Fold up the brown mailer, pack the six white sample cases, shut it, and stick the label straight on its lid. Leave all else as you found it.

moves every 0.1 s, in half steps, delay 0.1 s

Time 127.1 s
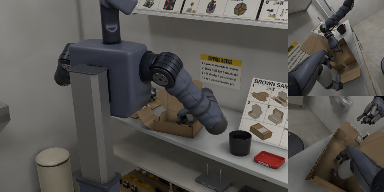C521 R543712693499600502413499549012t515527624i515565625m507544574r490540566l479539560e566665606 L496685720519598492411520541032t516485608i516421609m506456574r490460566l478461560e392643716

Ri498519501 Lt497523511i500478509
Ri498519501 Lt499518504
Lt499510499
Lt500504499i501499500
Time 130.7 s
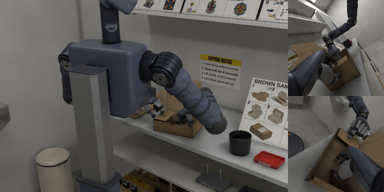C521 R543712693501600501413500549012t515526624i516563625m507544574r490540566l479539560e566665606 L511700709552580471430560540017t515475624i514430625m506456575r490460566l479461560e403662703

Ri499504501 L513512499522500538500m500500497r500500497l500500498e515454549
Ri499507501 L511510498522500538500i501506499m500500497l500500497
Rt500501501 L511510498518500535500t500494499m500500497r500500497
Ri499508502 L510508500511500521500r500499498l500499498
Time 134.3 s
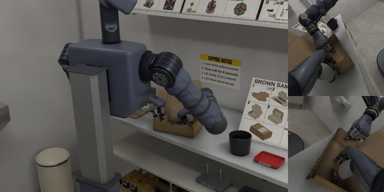C521 R543712693500600502413500549012t515528624i515565625m507544574r490540566l479539560e566665606 L511705710510599496414511549000t516462622i516440624m507456565r490458558l478459553e410649717

Lt504469484i506533482m500499499
Ri498516501
Lt505467482i507533481r500499499l500500499
hold
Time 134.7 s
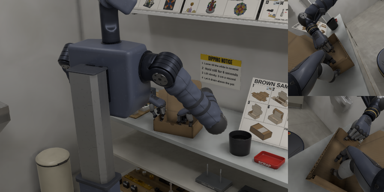C521 R543712693501600502413500549012t515527625i515566626m507544574r490540566l479539560e566665606 L511705710510599496414511549000t516462622i517442623m507455564r490458557l479458552e411649717

L506526501t505465481i507534480m500500499
Ri499513501
Ri499512502
Rt502495501 L505526503499500504500
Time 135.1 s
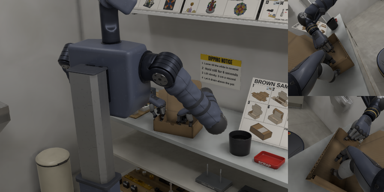C521 R543712693501600502413500549014t515527625i514569626m507544574r490540566l479539560e566665606 L511705710510599496413510549000t516462622i516443623m507455563r490457557l478458551e411649717

Ri499511502 L503526503501500506500
Ri499511501 L503526505501500506500
L501528504501500506500
Ri499510501 L501532504
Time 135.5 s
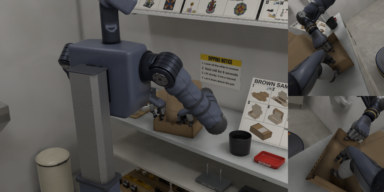C521 R543711693500600502413499549014t515527625i515568626m507544574r490540566l479539560e566665606 L511706710507600497413508549000t516461622i516444623m507455562r490457557l478458551e411649717

L501536504
Ri499509501 L501538504
L501540504
Ri500508501 L501540504
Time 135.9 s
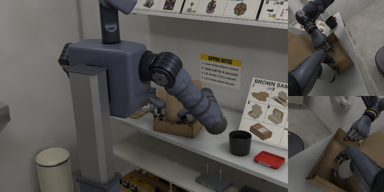C521 R543712693500600502413499549014t515527625i515569626m507544574r490540566l479539560e566665606 L511706710507600498413507549000t516461622i516444623m507454562r490457557l478458551e412649717

Rt503495501
Rt503495500i500507500
hold
Ri500506501
Rt503496501
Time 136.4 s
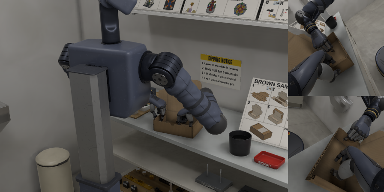C521 R543712693500600502413499549015t515526624i515569625m507544574r490540566l479539560e566665606 L511706710507600498413507549000t516462622i517445623m507454561r490457557l478458551e412649717

Lt504469484i506527485r500500499
Rt503497502i500505502 L501544504t503472486i505524487
Rt503498502 L501546504t503474488i505522489
L501548504t503475489i504521490
Rt503498501i500505501 L499550506t503476490i504519491
